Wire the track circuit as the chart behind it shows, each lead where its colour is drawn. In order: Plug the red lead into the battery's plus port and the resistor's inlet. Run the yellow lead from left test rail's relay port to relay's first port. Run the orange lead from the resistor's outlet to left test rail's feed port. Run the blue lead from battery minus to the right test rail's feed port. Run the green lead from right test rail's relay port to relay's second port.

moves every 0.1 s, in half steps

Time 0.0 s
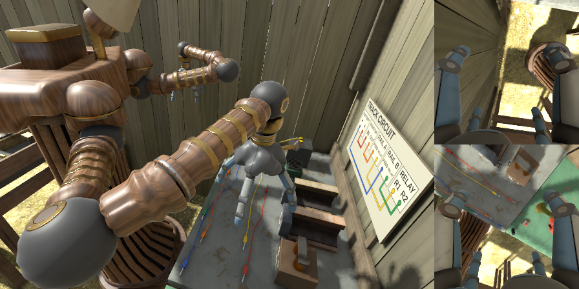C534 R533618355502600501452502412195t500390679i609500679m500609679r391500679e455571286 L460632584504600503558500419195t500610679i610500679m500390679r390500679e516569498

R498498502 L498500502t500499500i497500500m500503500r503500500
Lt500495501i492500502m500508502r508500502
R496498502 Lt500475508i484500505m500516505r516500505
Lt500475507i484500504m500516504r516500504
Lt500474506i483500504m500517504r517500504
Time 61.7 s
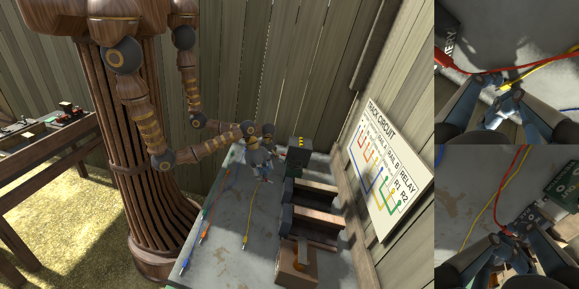C534 R569691451537591480580458458000t500535614i514500679m500492639r485500679e447652434 L590715534513591540471542414000t500465614i522500679m500508639r478500679e479651530

Li493500500r507500500
Lt500501505r507500499
Li493500499r507500499
Li490500497r509501497
Lt500501506i490500496r510501496
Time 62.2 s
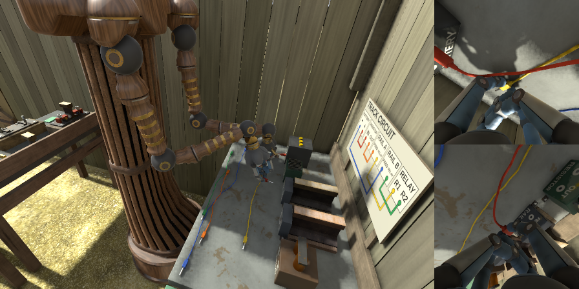C534 R569691451537591480580458458000t500535614i514500679m500492640r485500679e447652434 L590715534513591540471542414000t500465614i515500679m500508639r485500679e479651530

Li490500496r511501496
Lt500500507i488500494r511501495
hold
hold
hold
Lt500501505
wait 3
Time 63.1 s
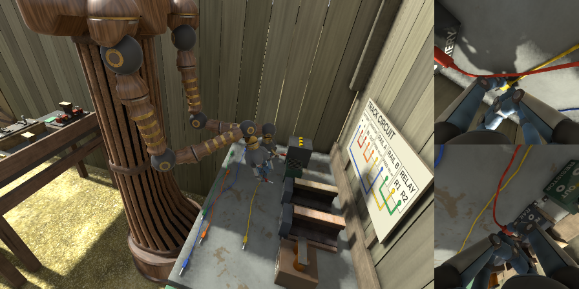C534 R569691451537591480580458458000t500535614i514500679m500492639r485500679e447652434 L590715534513591540471542414000t500465614i514500679m500508639r486500679e479651530

hold
hold
hold
hold
hold
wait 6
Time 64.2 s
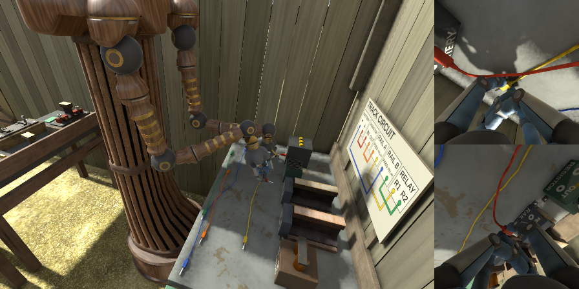C534 R569691451537591480580458458000t500535614i514500679m500492639r485500679e447652434 L590715534513591540471542414000t500465614i514500679m500508639r486500679e479651530

hold
hold
hold
hold
hold
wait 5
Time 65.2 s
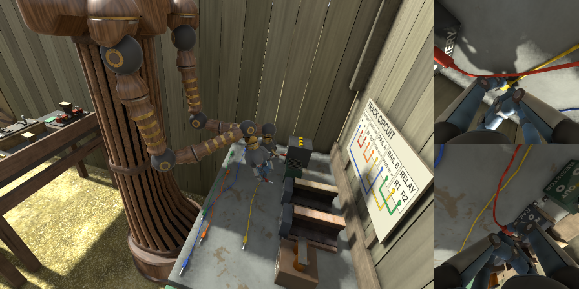C534 R569691451537591480580458458000t500535614i514500679m500492639r485500679e447652434 L590715534513591540471542414000t500465614i514500679m500508639r486500679e479651530

hold
hold
hold
hold
hold
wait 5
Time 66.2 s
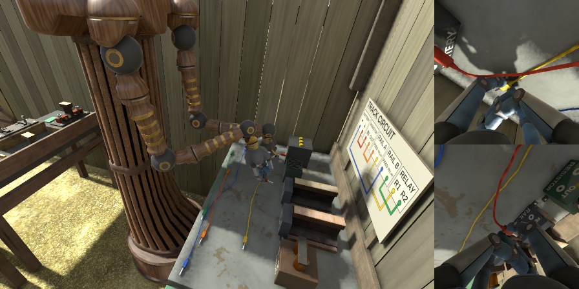C534 R569691451537591480580458458000t500535614i514500679m500492639r485500679e447652434 L590715534513591540471542414000t500465614i514500679m500508639r486500679e479651530

hold
hold
hold
hold
hold
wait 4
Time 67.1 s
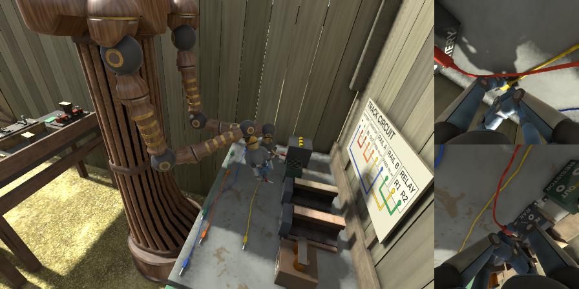C534 R569691451537591480580458458000t500535614i514500679m500492639r485500679e447652434 L590715534513591540471542414000t500465614i514500679m500508639r486500679e479651530

hold
hold
hold
hold
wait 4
L482490503500506500500
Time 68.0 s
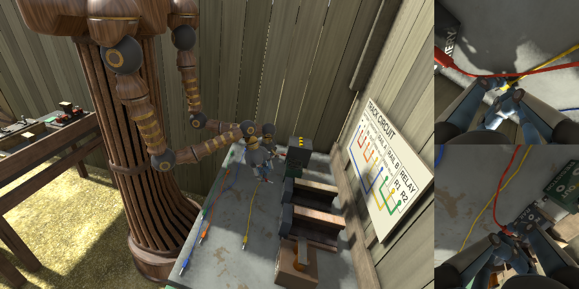C534 R569691451537591480580458458000t500535614i514500679m500492639r485500679e447652434 L590715534513591540471542414000t500465614i514500679m500508639r486500679e479651530

L464480508500514500500
L448468515500524500500
L435460522500530500500
L431458526500532500500
R499498503 L429460527500532500500
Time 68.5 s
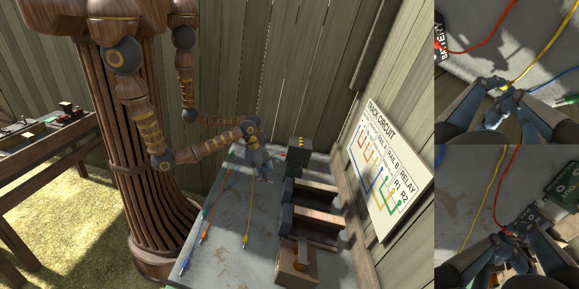C534 R569691451537591480580458458000t500535614i514500679m500492640r485500679e447652434 L574705539524590535450543424000t500465614i514500679m500508639r486501679e465654553

R506500519500498500500 L429462527501532502500e450484615
R513502538500496500500 L429462527501532502500
R520504561500494500500 L430462529499534503500
R526506580500494500500 L431464528499534503500
R529506588500492500500 L441470524500532500500e458462595
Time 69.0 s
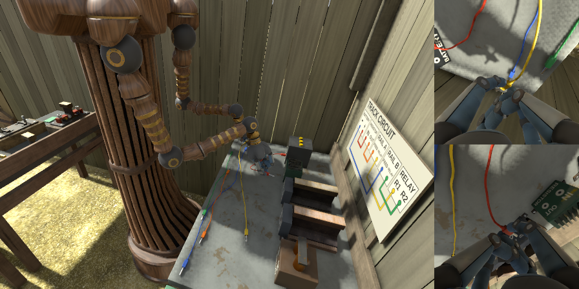C534 R575692467538591481582458461000t500535614i514500679m500492639r485500679e455650436 L556695546534590526429543444000t500465614i514500679m500508639r486501679e450647585

R531508587502492499500 L450478520500530500500e467462583
R532512584502492499500 L465484514501524502500e476470557
R533514582502492499500 L477490507501516502500e486480534
R537520580502490499500 L489494500e493490516
R536524574502490499500
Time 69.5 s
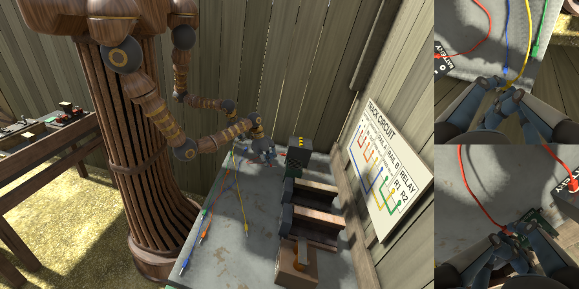C534 R585697491539591484585458468000t500535614i514500679m500492639r485500679e470644443 L550692548537590521421543456000t500465614i514500679m500508639r486501679e444639600

R534526557502492499500
R528528538502492499500
R518524518
R510516504504496498500 L496498500
R503508497
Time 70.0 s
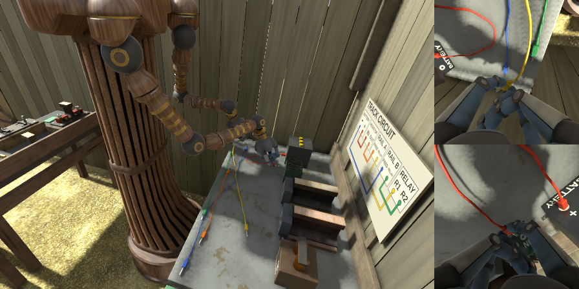C534 R592704498540591486586458472000t500535614i514500679m500492640r485500679e479639447 L550692549537591521421542456000t500465614i514500679m500508639r486501679e444639600

R498502496
hold
hold
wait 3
R497496499
hold
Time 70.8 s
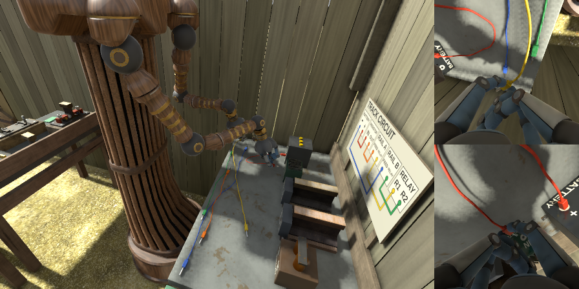C534 R592704498540591487586458472000t500535614i514500679m500492639r485500679e478639447 L550692549537591521421542456000t500465614i514500679m500508639r486501679e444639600

R498498501
hold
R499498498500498500500
R505498496500496500500
R511500495500496500500
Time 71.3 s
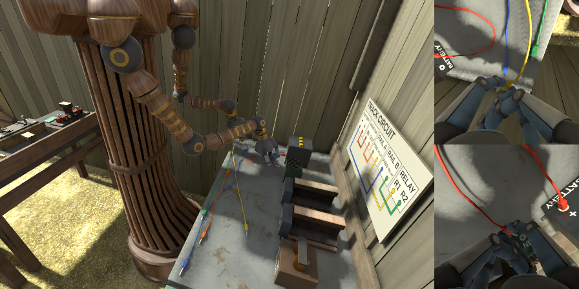C534 R593704498540591487587458473000t500535614i514500679m500492640r485500679e479639447 L550692549537591521421542456000t500465614i514500679m500508639r486501679e444639600

R517500493
R520498492
R519496492
R515496494
R510498494
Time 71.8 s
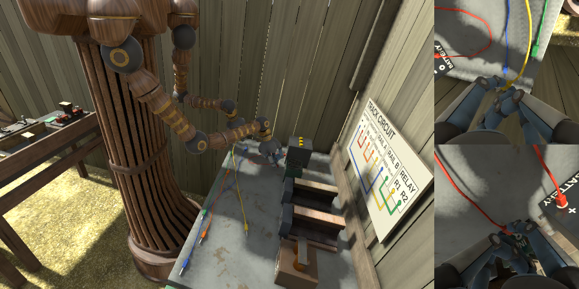C534 R598704497540591488587458474000t500535614i514500679m500492640r485500679e483637447 L550692549537591521421542456000t500465614i514500679m500508639r486501679e444639600

R509498494
R507498495
R506496498
R504496498
R499498498
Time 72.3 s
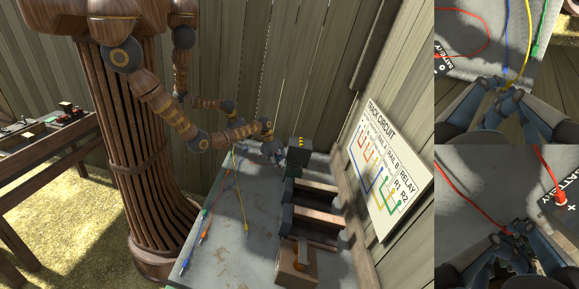C534 R600704496540591488587458474000t500535614i514500679m500492639r485500679e485635447 L550692549537591521421542456000t500465614i514500679m500508639r486501679e444639600

hold
hold
R505498496
R513496495
R517496493
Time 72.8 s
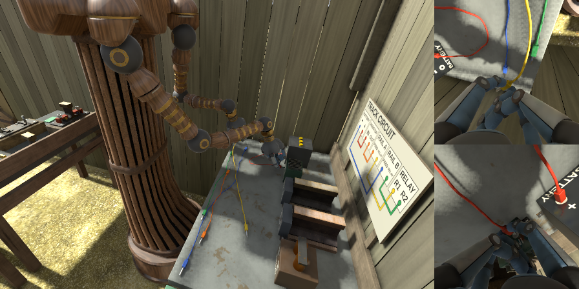C534 R602704495540591488587458474000t500535614i514500679m500492640r485499679e486635448 L550692549537591521421542456000t500465614i514500679m500508639r486501679e444639600

R514498492
R509496494
hold
hold
hold
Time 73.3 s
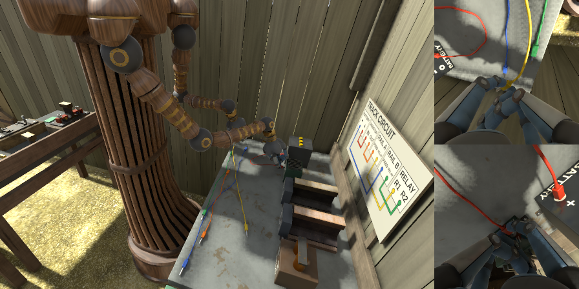C534 R604704495540591488587458474000t500535614i514498679m500492639r485498679e487633448 L550692549537591521421542456000t500465614i514500679m500508639r486501679e444639600

Rt500500507i507500500m500493489r493500500
hold
hold
Rt500499505i507500500r495500500
Ri503501500r498501500
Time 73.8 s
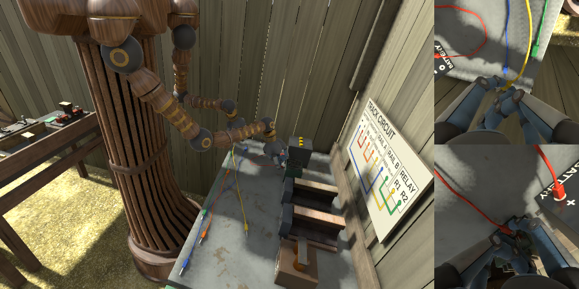C534 R604704494540591488587458474000t500535614i522498678m500493640r478498679e487633448 L550692549537591521421542456000t500465614i514500679m500508639r486501679e444639600

hold
Rt500499506r500501500
Rr500501500
Rt500500507
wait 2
R482506503496500484500
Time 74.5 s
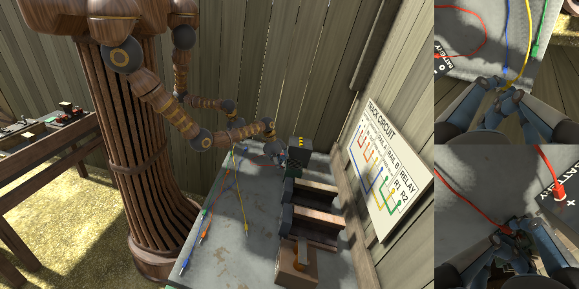C534 R604704495540591488587458474000t500535615i523499678m500493640r477500679e487633448 L550692549537591521421542456000t500465614i514500679m500508639r486501679e444639600

R468512506492500469500t500499505
R468510506492500469500m500493489
R477504503493500477500
R489504500495498487500t500499506
hold
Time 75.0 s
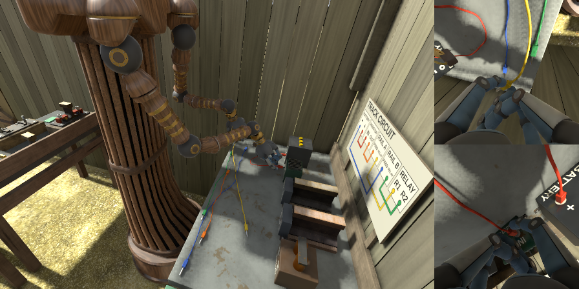C534 R599706496559579482576439478000t500535614i523499678m500492639r477500679e474641446 L550692549537591521421542456000t500465614i514500679m500508639r486501679e444639600

R500498500499500498500t500499507i500501500
hold
hold
hold
Rt500499505
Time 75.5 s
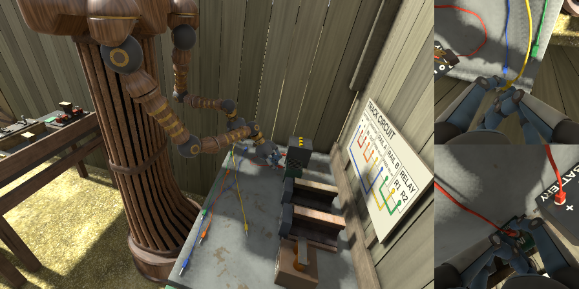C534 R599706496559579482575438478000t500535615i523500678m500493640r477500679e474641446 L550692549537591521421542456000t500465614i514500679m500508639r486501679e444639600

Ri493500500r507500500
hold
Rt500499506i493500500r507500500
Ri493500499r507500499
Rt500500507i493500499r508500498
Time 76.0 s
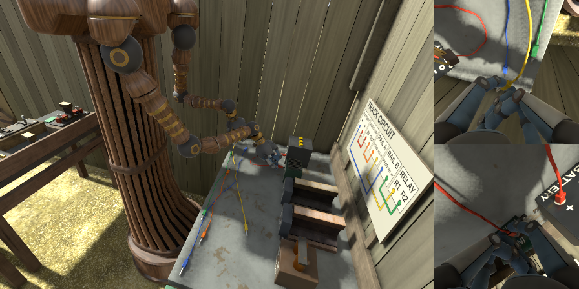C534 R599706496559579482576438478000t500535614i515500679m500492639r485500679e474641446 L550692549537591521421542456000t500465614i514500679m500508639r486501679e444639600

Ri492500497r509500497
Ri492500497r508500497
Ri490500496r510500496
Rt500499506i490499496r511501495
Rt500499505i488499494r513501493
Ri486499491r514501491
Rt500499506
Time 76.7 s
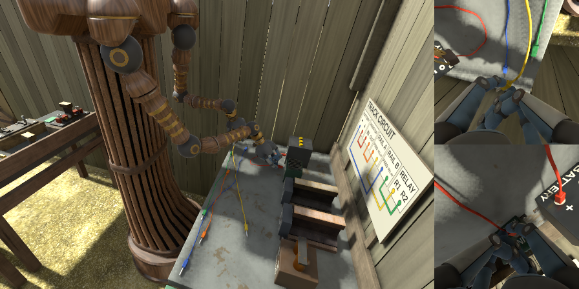C534 R599706496559579482576438478000t500535614i511500679m501493639r490500679e474641446 L550692549537591521421542456000t500465614i514500679m500508639r486501679e444639600

Rr514502491
R501496497
R507494495
R512494493
R518494491
R520494490
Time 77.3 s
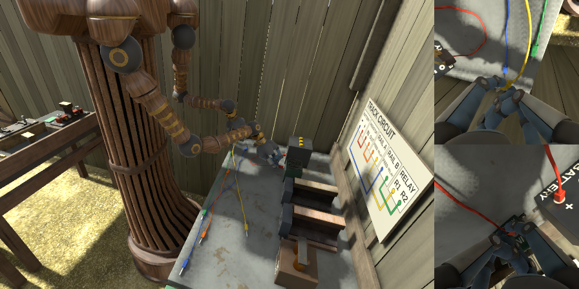C534 R601705495559579482576439478000t500535615i511497678m501493640r490496678e476641446 L550692549537591521421542456000t500465614i514500679m500508639r486501679e444639600

R521496489
R520496492
R520494492
R514498492i490508495r509508495
R500500496t500499507i488511494r512511493
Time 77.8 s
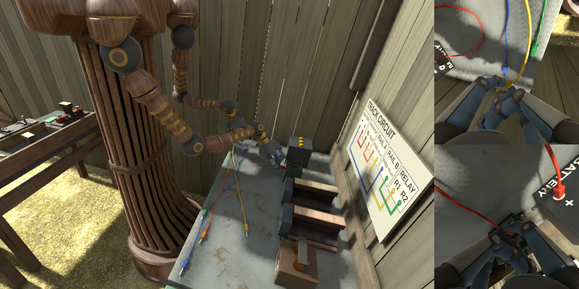C534 R604705494559579482576439478000t500535614i511494678m501492639r490493678e478639446 L549692549537591521421543456000t500465614i514500679m500508639r486501679e444639600

R491502499r513511493
R487502501i487510493r513510492
R489498500i486509492r514510492
Rt500499505i486506491r514507491
hold
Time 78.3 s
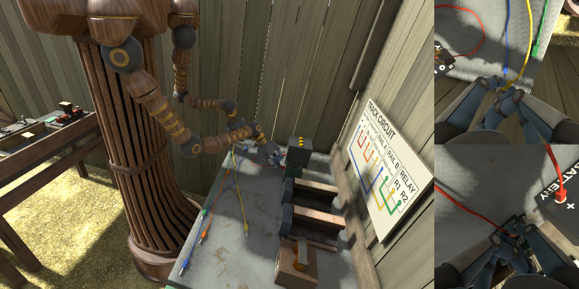C534 R601706495559579482576439478000t500535615i511505679m501493640r490505678e476641446 L550692549537591521421542456000t500465614i514500679m500508639r486501679e444639600

R499494498
hold
Rt500499507i507500501r493500501
Rt500500507
Ri507499501r493499501
